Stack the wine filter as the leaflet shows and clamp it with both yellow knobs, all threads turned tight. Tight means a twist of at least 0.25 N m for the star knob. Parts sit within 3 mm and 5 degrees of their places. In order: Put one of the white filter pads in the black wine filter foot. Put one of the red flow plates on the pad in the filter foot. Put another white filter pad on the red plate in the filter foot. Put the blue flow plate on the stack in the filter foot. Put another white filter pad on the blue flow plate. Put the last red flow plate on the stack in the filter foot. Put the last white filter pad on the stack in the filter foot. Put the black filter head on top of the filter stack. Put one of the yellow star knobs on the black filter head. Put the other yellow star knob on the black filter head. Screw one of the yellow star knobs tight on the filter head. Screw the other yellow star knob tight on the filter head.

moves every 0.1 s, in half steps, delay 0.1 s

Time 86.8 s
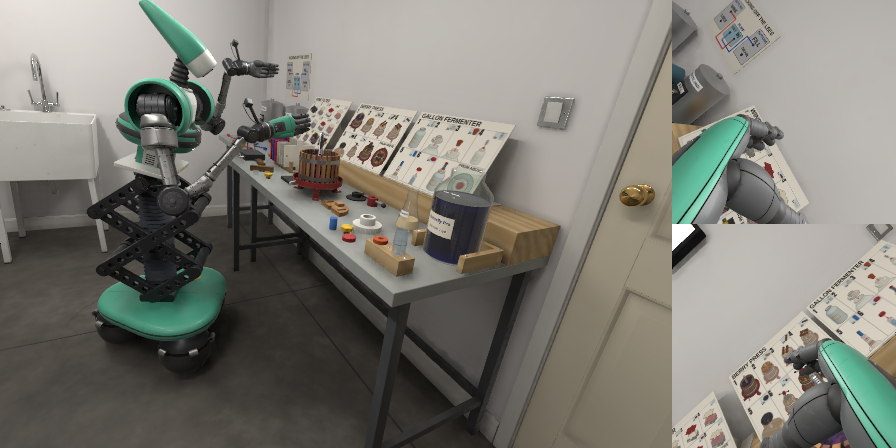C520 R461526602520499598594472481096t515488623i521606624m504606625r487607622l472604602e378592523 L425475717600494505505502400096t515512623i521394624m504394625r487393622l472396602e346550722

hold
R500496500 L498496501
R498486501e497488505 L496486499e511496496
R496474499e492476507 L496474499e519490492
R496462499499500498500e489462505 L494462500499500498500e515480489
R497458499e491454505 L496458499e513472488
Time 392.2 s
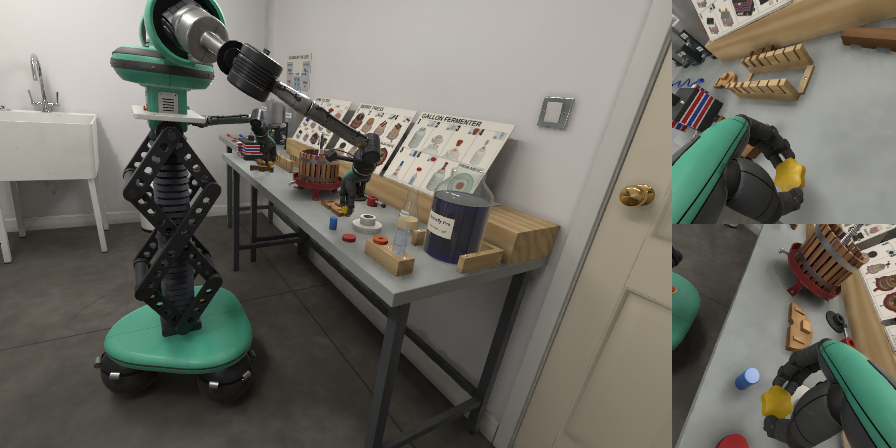C520 R515574503502600499476502597029t515520624i523564626m505564625r490542556l478541551e454490457 L432578647500600500475500403029t516476624i524432625m506432625r490457556l478458551e340535625

R465444549497464490500 L511466488500508500500
R461444556496458489500 L514460485500512500500
R458450561494452487500 L517454482500514500500
R454454562494448487500 L521452479500516500500
R454458562496448487500t501530491r500501500 L525448478500518500500
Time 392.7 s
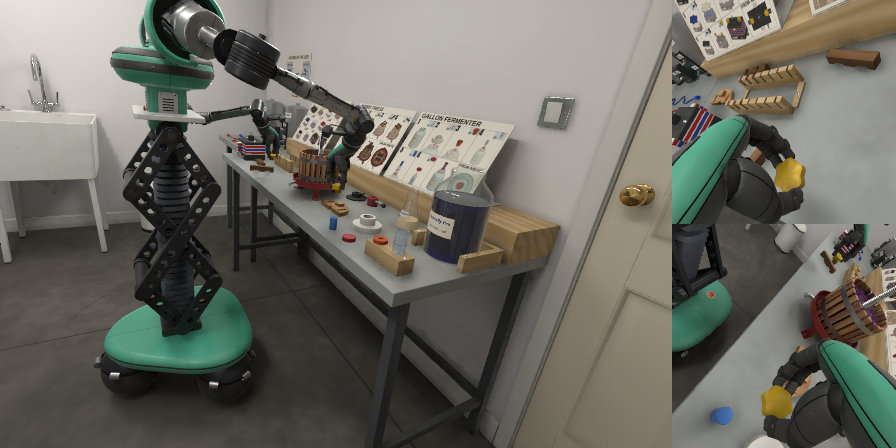C520 R505560518514599497440511580029t515520624i523564626m505564625r490542556l478541551e454485455 L436567643500600500464500407029t516476624i524432625m506432625r490457556l478458551e343534627

R454460562496448487500 L527448473500520500500
R455462564494448487500 L530448470500522500500
R455464564494448487500 L530448470500524500500
R453466565494448487500e525504532 L532448467500524500500
R453466565494448487500 L532452467500524500500
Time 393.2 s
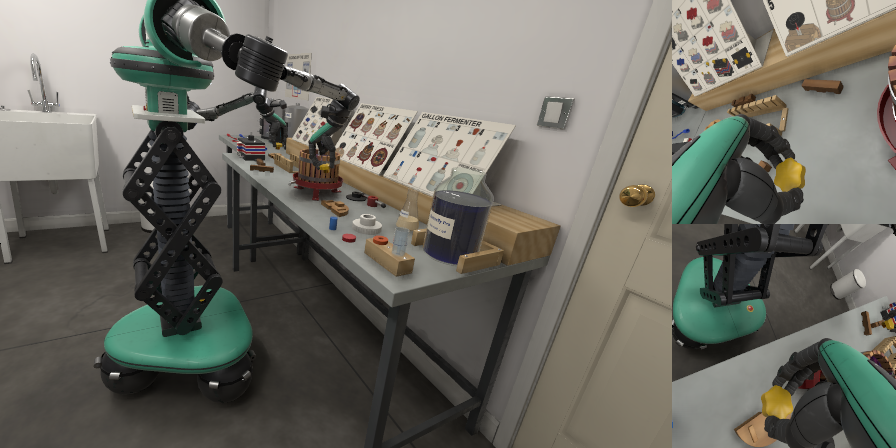C520 R493551536527596502412523541029t514520624i523564625m505564625r490543556l478541551e458486461 L444553635500600500446500416029t516476624i524432625m506432625r490457556l478458551e351534629

R453466565496448487500 L532456469500522500500e536492510
R453468565496448487500 L530458470499520498500e536490508
R452470563493448485500 L528462470499518498500
R454472562494450487500 L523468474500516500500
R458472559495452489500 L523472478498514501500
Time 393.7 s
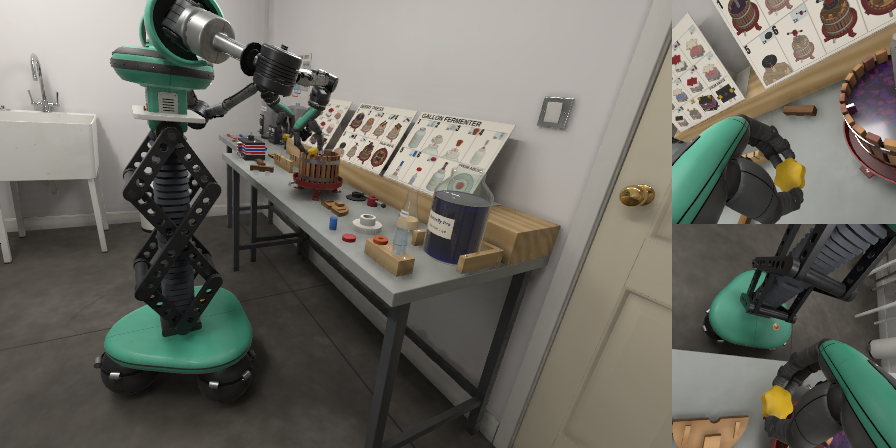C520 R481542553535593513407536495029t514520624i523564625m505564625r490543556l478541551e465488474 L452542627500600501432501427029t516476624i524432625m506432625r490457556l478458551e361532630

R463476549495460489500 L518478484498512501500
R471480540497468490500 L514482485500510500500
R478488530498476494500 L511484488499508498500
R485492519499484496500 L509488489499506498500
R492496509499492498500 Lt502472491i497515496
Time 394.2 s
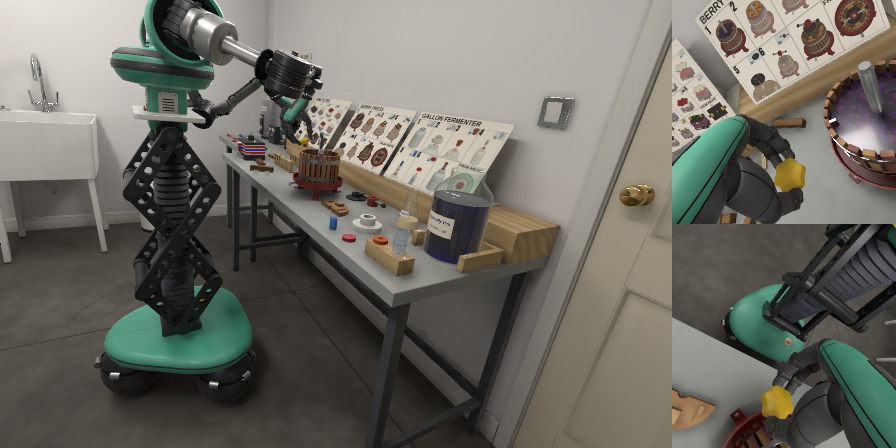C520 R474538564537591520415542468029t514520624i523564625m505564625r490543556l478541551e469489485 L456538623501600500426501433029t516476624i524432625m506432625r490457556l478458551e366531630

hold
hold
R500498500
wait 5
B500501500
B500504500
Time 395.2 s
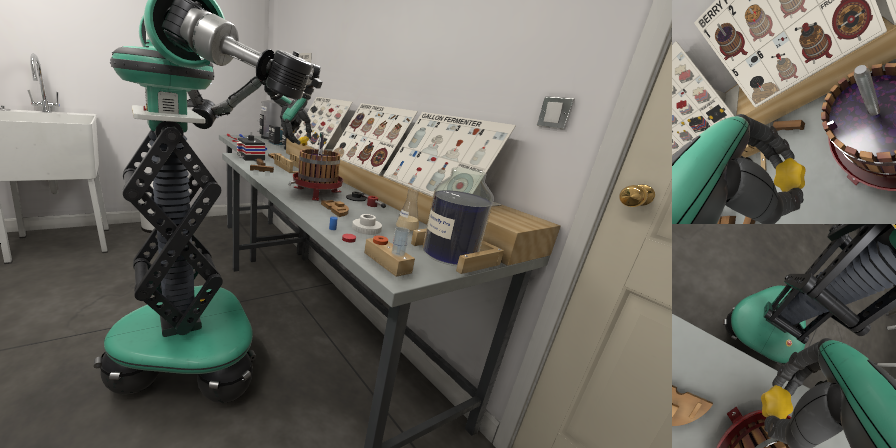C520 R474538564537591521415542467029t514520624i523564625m505564625r490543556l478541551e469489485 L456538623501600500426501433029t516476624i523432625m505432625r490457556l478458551e366531630

B500509500
Rt503529491 B500514500
B500519500
B500524500
B500528501
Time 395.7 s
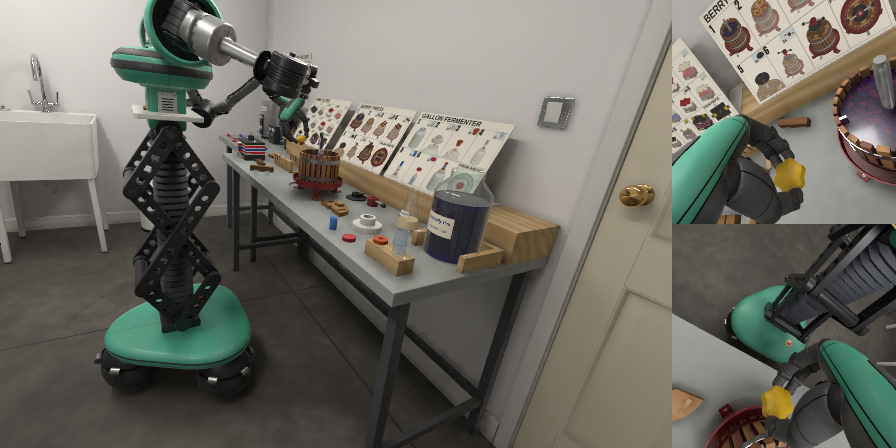C520 R469538573537591521415542467029t514520624i523564625m505564625r490543556l478541551e465489493 L451538632501600500426501433029t516476624i523432625m505432625r490457556l478458551e362531637

B500532501
B500537500
Lt501472491 B500541500
B500545501
B500548501
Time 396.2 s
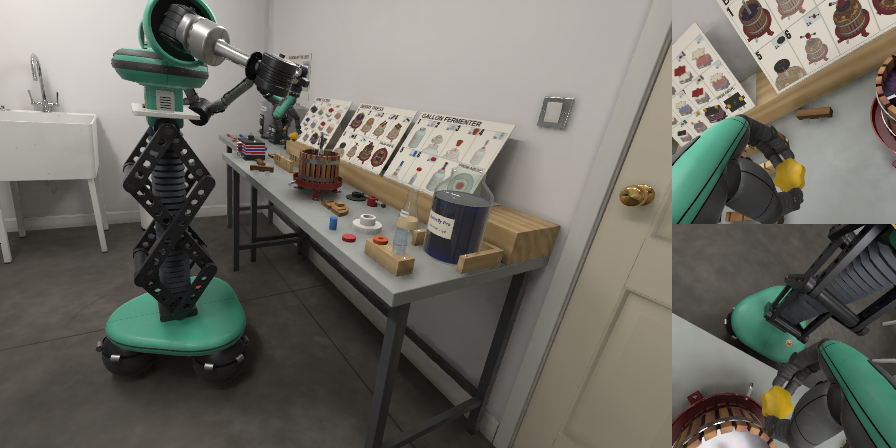C520 R460538589537591521415542467029t514520624i523564625m505564625r490543556l478541551e455489511 L442538648501600500426501433029t515476624i523432625m505432625r490457556l478458551e352531655

B499551500
B499554501
B500557501
B500558501
B500560501
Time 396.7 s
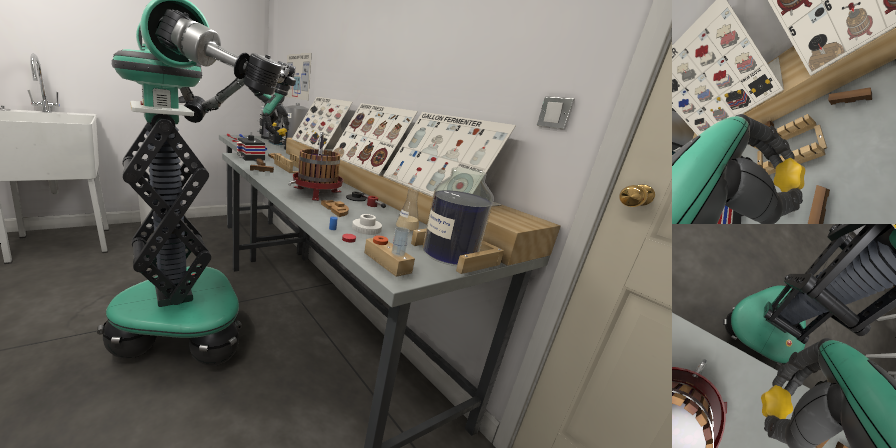C520 R445538616537591521415542467029t514520624i523564625m505564625r490543556l478541551e441489537 L427538674501600500426501433029t514476624i523432625m505432625r490457556l478458551e337531681

B500562501
B500563500
B499564500
B499564501
B500564501
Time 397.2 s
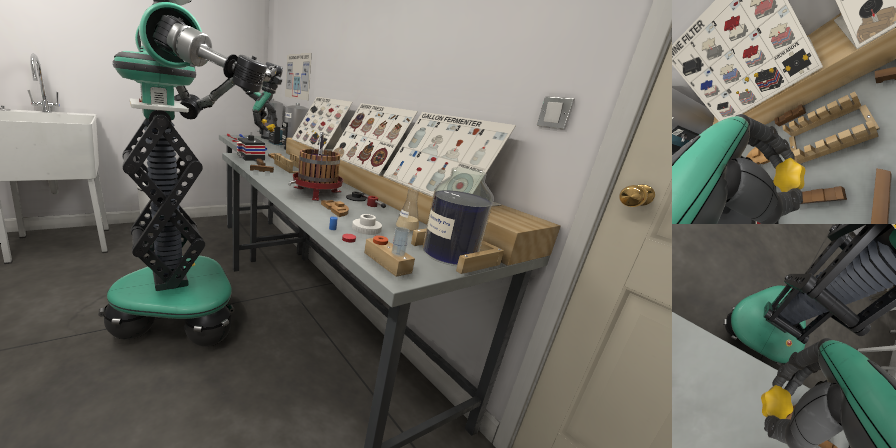C520 R428538646537591521416542467029t514520624i523564625m505564625r490543556l478541551e424489567 L410538704501600500426501433029t514476624i523432625m505432625r490457556l478458551e320531710

B500563501
R502500499 L500500500501500502500 B500562501
B500561501
B500560500
B499557500
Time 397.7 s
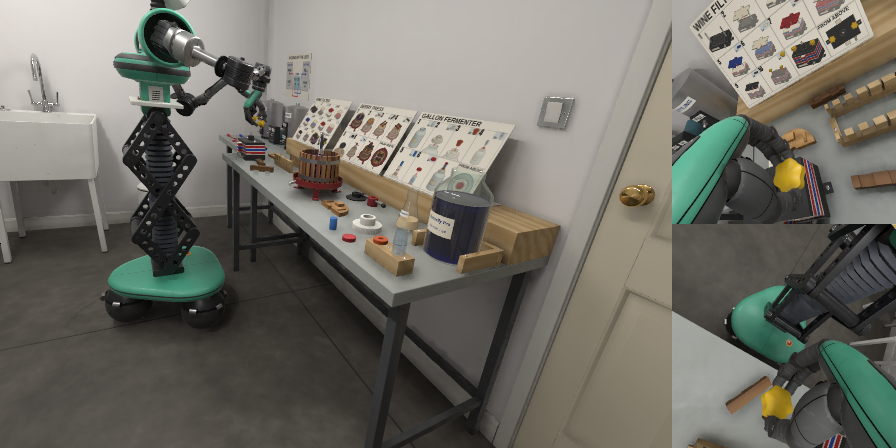C520 R412538675537591521416542466029t514520624i523564625m505564625r490543556l478541551e408489596 L394538734500600500426500432029t514476624i523432625m505432625r490457556l478458551e304531740

B499555501
B500553501
B500550501
B500546501
Rt504529492i498484494 B500542500
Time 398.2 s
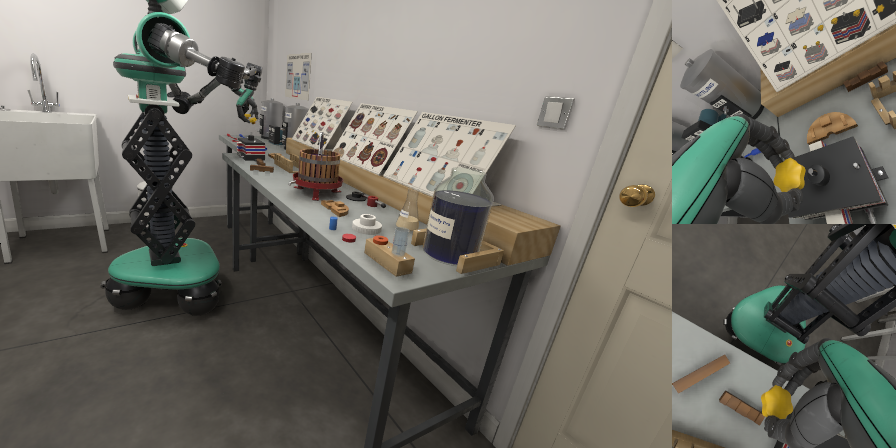C520 R398538700537591521416542466029t514520624i523564625m505564625r490543556l478541551e395489620 L379538758500600500426500432029t514476624i523432625m505432625r490457556l478458551e290531764

B500538500
B499535501
B500531501
B500526500
B500521500
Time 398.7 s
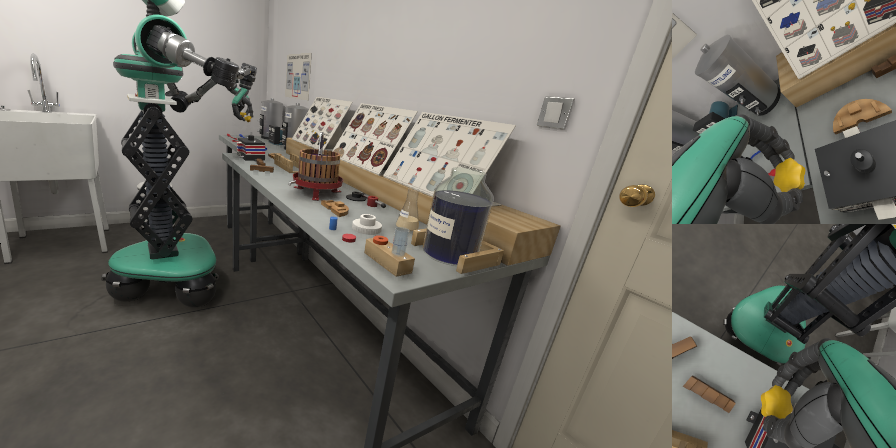C520 R389538716537591521416542466029t515520624i524564625m505564625r490543556l478541551e386489636 L370538775500600500427500432029t514476624i523432625m505432625r490457556l478458551e281531779

B500516500
B500511500
B500507500
hold
Lt503472491m501513495
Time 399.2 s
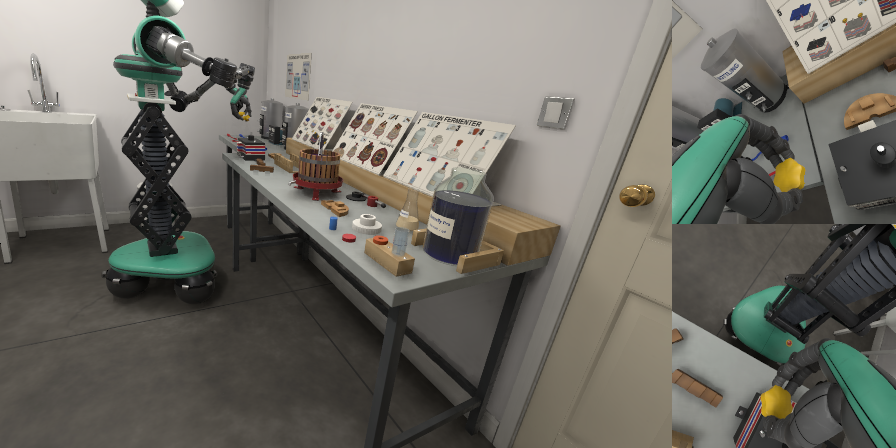C520 R387538720537591521416542466029t515520624i524564625m505564625r490543556l478541551e383489641 L368538779500600500427500432029t514476624i523432625m505432625r490457556l478458551e278531784

hold
hold
Rt502530491
hold
hold
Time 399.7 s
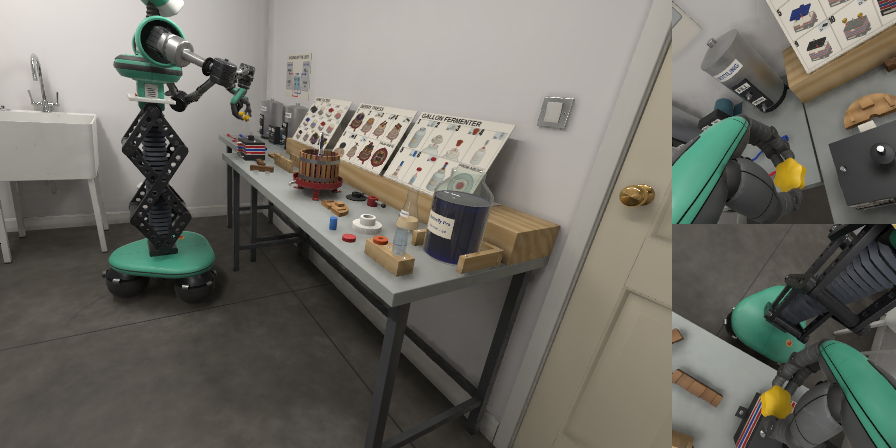C520 R387538720537591521416542466029t515520624i524564625m505564625r490543556l478541551e383489641 L368538778500600500427500432029t515476624i524432625m507432625r490457556l478458551e278531784

hold
R503502510497500503500 L502502499
R505506524494500508500 L504504499
R508514539492500515500 L506510500
R510522553489500520500 L509518501
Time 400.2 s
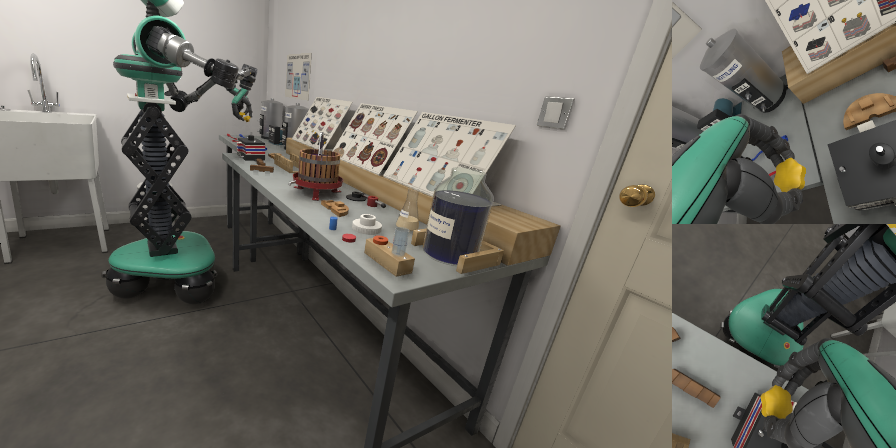C520 R388539724531593518413535465029t515520624i524564625m505564625r490543556l478541551e384491648 L369539778500600500427500432029t515476624i524432625m507432625r490457556l478458551e279531784

R513530569484500524500 L513530500t504472491i498516495m499513495
R516540579484502528500 L516540499500502500500
R516550579484502528500 L518550499
R513556569486500523500 L516558497
R508554554489500518500e468492608 L512556498
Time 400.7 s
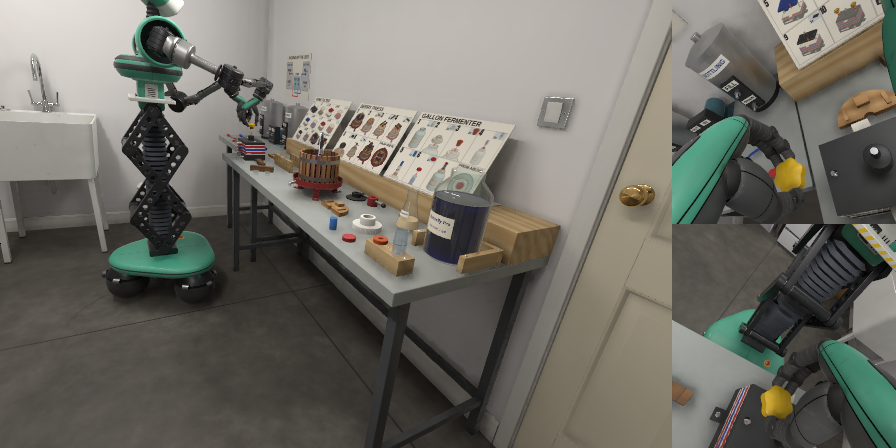C520 R391553744505600503407505463029t515520624i524564625m505564625r490543556l478541551e380494679 L373552778499600500426500433029t516476624i524432625m506432625r490457556l478458551e277532782

R508546539493500513500e468486592 L510548499
R508534525497500505500 L506538498
R502526514499500503500 L501528497
R501514504500500500500 L499514498
hold
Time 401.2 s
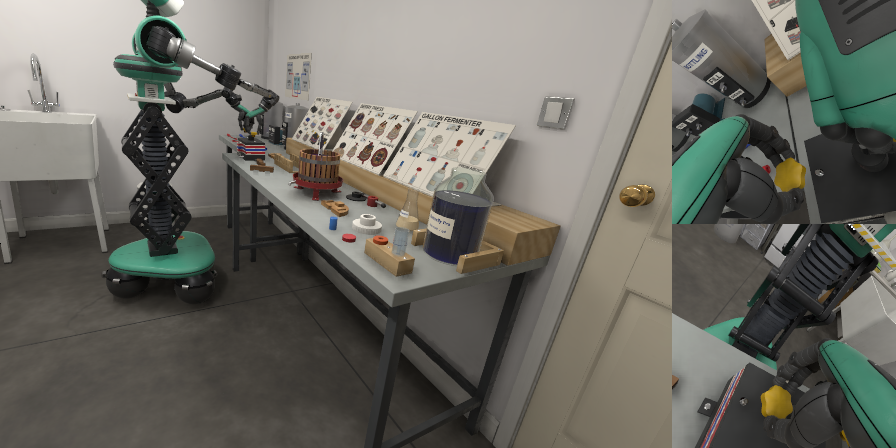C520 R392560749499600500407499463029t515520624i524564625m505564625r490543556l478541551e373492695 L374560778500600500426500433029t516476624i524432625m506432625r490457556l478458551e275533780

R502500499
hold
hold
R504500492 L505504496
R510500484 L512510492
R514502477 L519514486
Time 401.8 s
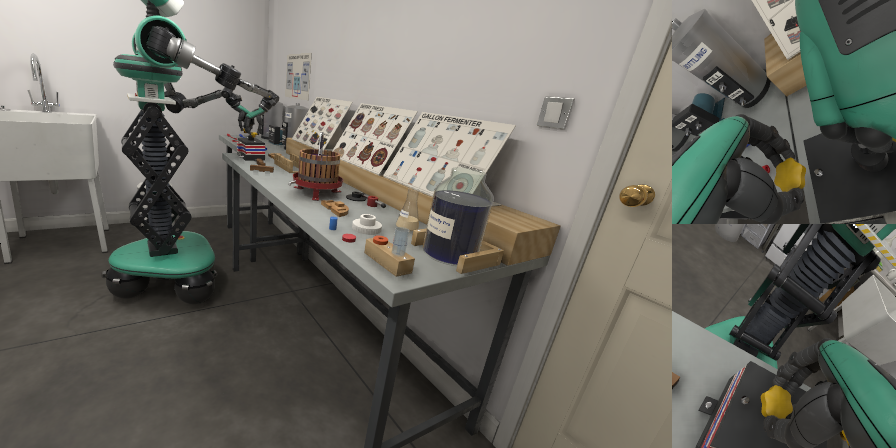C520 R393560748500600500407500463029t515520624i524564625m505564625r490543556l478541551e374492693 L375561777500600500426500433029t516476624i524432625m506432625r490457556l478458551e276533780

R515506474 L521518485
R511512480 L514522490498502501500
R505516490500504500500 L505522494498506501500
R501516497500512500500 L499516498500512500500
R498512501500518500500 L498510501501518497500
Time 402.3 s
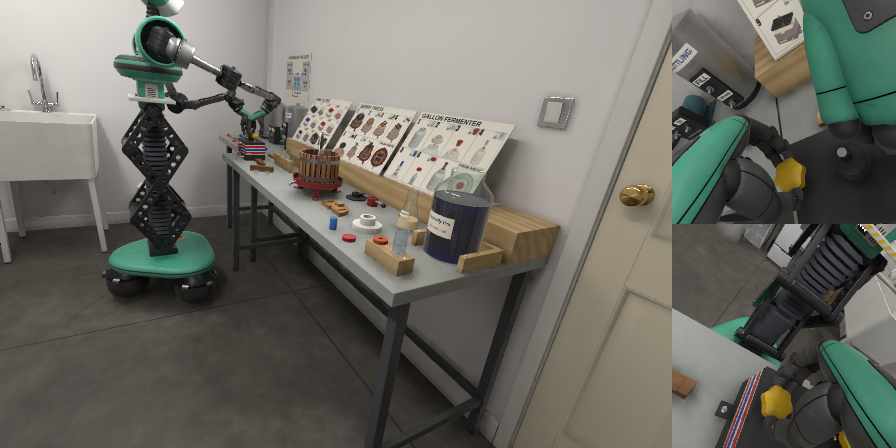C520 R396563743500600500406500465029t515520624i524564625m505564625r490543556l478541551e375494689 L378566774499600500424499435029t516477625i524433625m506433625r490457556l478458551e277533779

R501508502500526500500 L500510500500526500500
R501506502500532500500 L500512500500532500500
R502504499500534500500 L500512500500536500500
R503502501500536500500 L500512500500536500500e486488536
R501502502500536500500e513506462 L498512501501536502500
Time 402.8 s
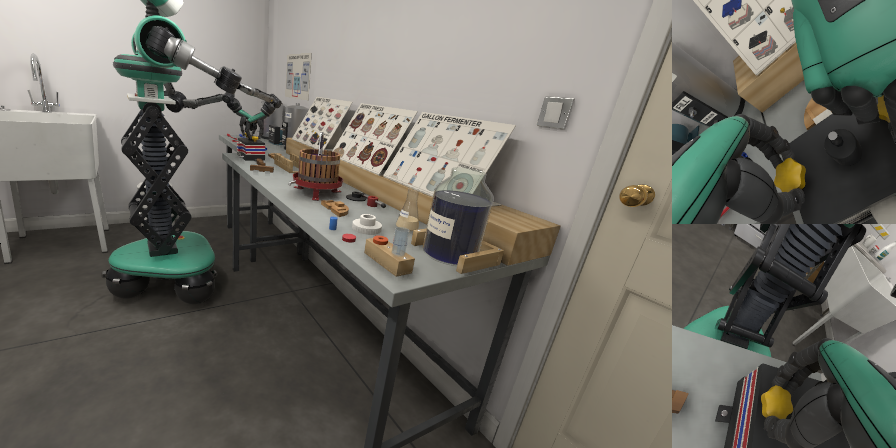C520 R395565743500600500400500494029t514520624i524564625m505564625r490543556l478541551e377497683 L378566774501600500408501461029t516477624i524433625m506433624r490457556l478458551e274531786

R501502502502534499500 L498512501499536503500
R503502501503528501500 L500512500499530503500
R502502499501522502500 L498512501500520500500
R502502499500512500500 L498512501500512500500
hold
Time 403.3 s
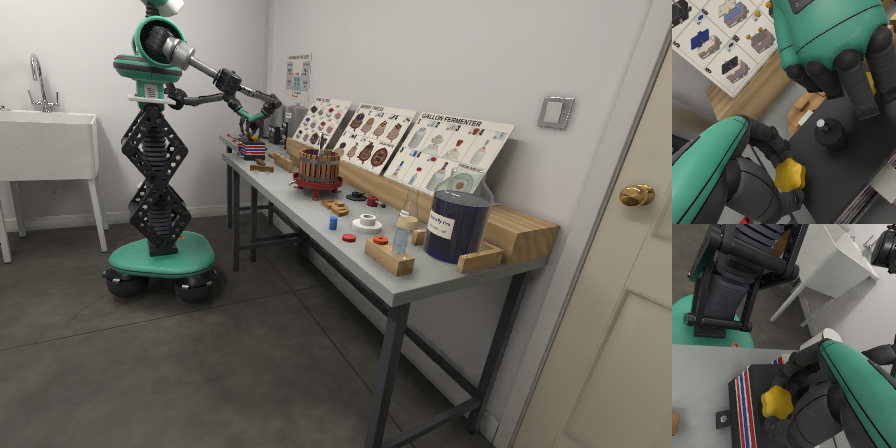C520 R395565744500600500401500517029t513520624i524563625m505564625r490543556l478541551e379498676 L378566774501600500402501482029t516477624i524433625m506433624r490457556l478458551e272529791

hold
R502498499 L498504501
R502496499 L498496501
R503492501 L500492500t501471490m500511496
R502486499 L499488498
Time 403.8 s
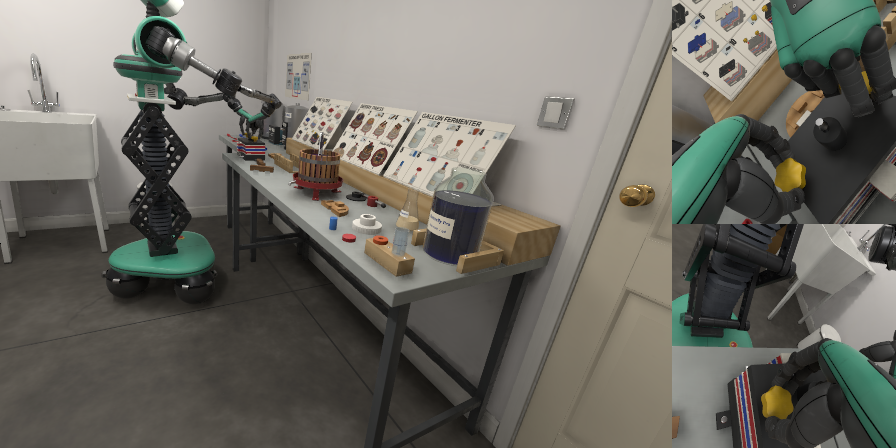C520 R395565744500600500401500517029t513520624i524564625m505564625r490543556l478541551e379499675 L378566774500600500401500483029t517477624i524433625m506433625r490457556l478458551e272529791

Rt505529492i497483494m501485494
hold
R500488500
hold
R500490500500504500500 L500490500500504500500t500473491i497515495
R500496500500526500500t504526493i497484494m499487494 L500496500500526500500t500474492i497514496m500510496
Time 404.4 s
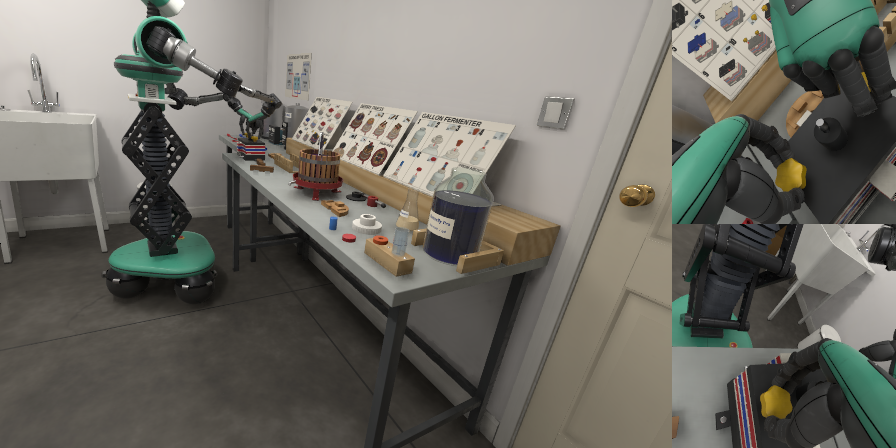C520 R395565744500600500402500517029t514520624i524564625m507565626r490543556l478541551e379499675 L378566774500600500401500483029t516477624i524432625m506433625r490457556l478458551e272528792

R500500500502552499500t505525494i497485495 L500502500500552500500t500476493i498513496m500510497
R500502500502578499500t504524494m499488495 L499502498500580500500t500476493i498512496m500509497
R502502499502600499500i497486495e500516393 L499500498500600500500t500477493
R501500497500610500500t504524494i498487496m499489496 L500500500499608498500t500478494i498512497m500509497
R501500496501612502500t504523495 L500500500499610498500i498511497
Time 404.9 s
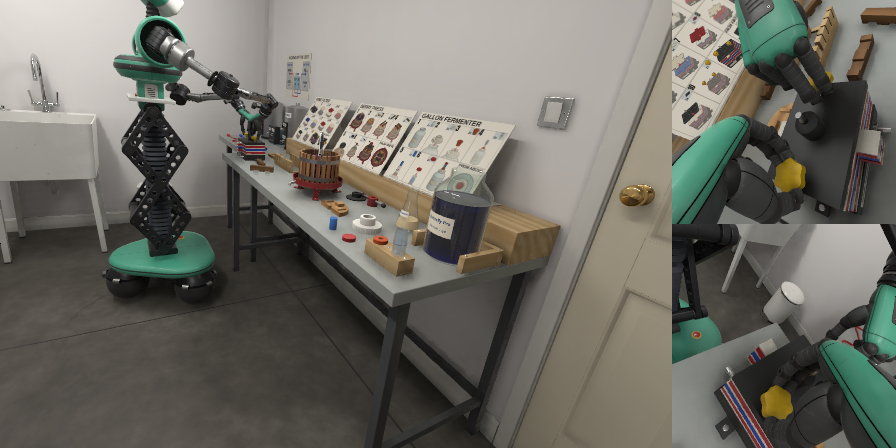C520 R395565744501600499440501580030t514520624i523564625m506565626r490543556l478541551e379502653 L378566774500600501416500554030t516477624i523432625m506433625r490457556l478458551e277519802

R499500496503608501500i498487496e478516417 L500500500500608500500t500479494m500508497
R499500496503604501500e462540437 L500500500498604501500
R497500497503602501500e441568459 L502500499498604501500
R498500494500606500500t506521495e436572482 L502500499499606498500
R498498494500610500500 L501500497499608498500
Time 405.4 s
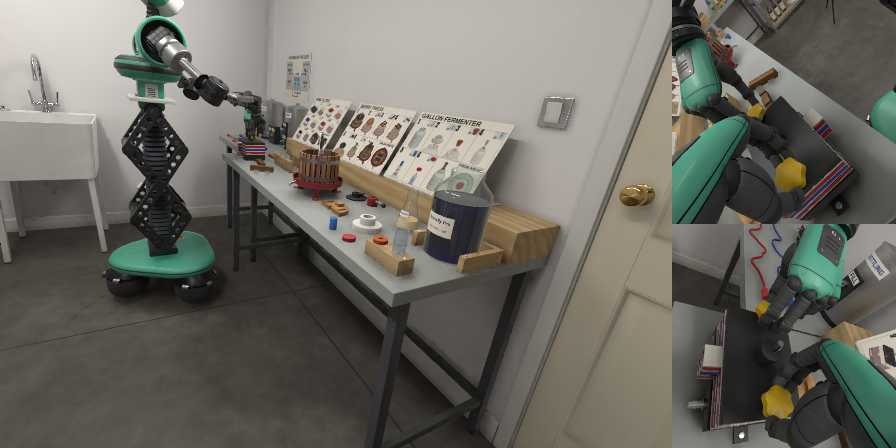C520 R395565744499600500522500598030t513521624i523565626m506566626r490543556l478541551e369514640 L378567774500600500488500599030t518477624i523431625m506433625r490457556l478458551e299510799

R497498497500612500500t506519495i498485495m500486494 L501500497500610500500t496480495
R497498497500612500500 L501500497502612499500
R495498497500612500500 L501502496502610499500
R493498498500580500500t503519496 L501500496502578499500
R492496500500536500500i497484495 L501500497501536502500
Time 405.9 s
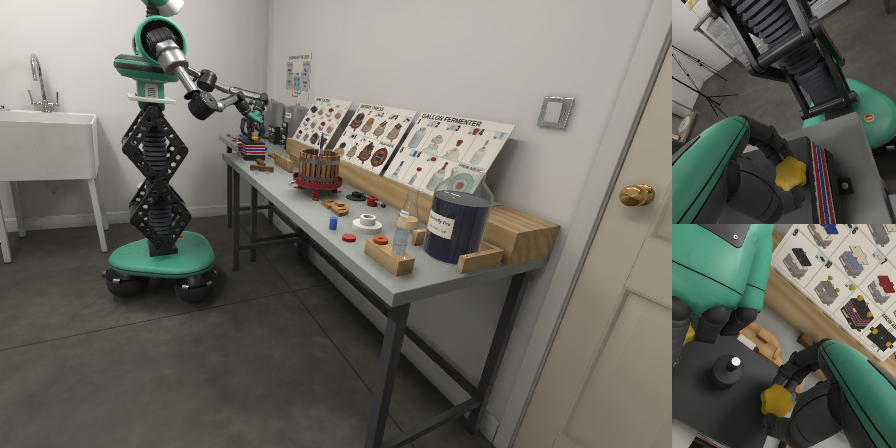C520 R396566744500600501594500535030t516522624i524566626m506566626r490543556l478541551e356527652 L378566775500600499576500565030t518476624i523430625m506432625r490457556l478458551e321497782

Lt495482495i499514497
R492498500498500501500
Rt501517496i498485495m500488495 Lt495484496i498513497
R494498500t500508498i499493498m500494498 Lt498493499i498506499m500504499
R496498501t500499500i501500500m500501500 L499502498t501500500i499500500m499500500
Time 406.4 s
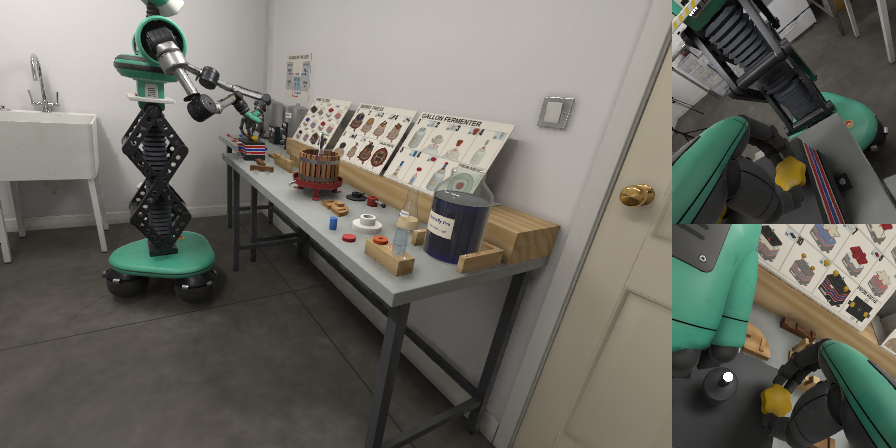C520 R396566744501600500596499527030t517522625i523567626m506566626r490543556l478541551e356527653 L378566775499600499581501559030t516475624i524430626m506431625r490457556l478458551e323496779

Ri500501500 Lt501501500i500499500m500499500
R499496503t500498500i499501500m500501500 Lt500502500i500498500m500499500
Rt500498500i499501500m500501500 L498502501t500502500i499498500m500498500
Rt500496500i499503500m500503500 Lt500504500i499497500m500496500
R500500500500472500500t499493500i500511499m500512499r500498503l500500503 L496500501500472500500t499506500i500494500m500493500r500502504l500501502
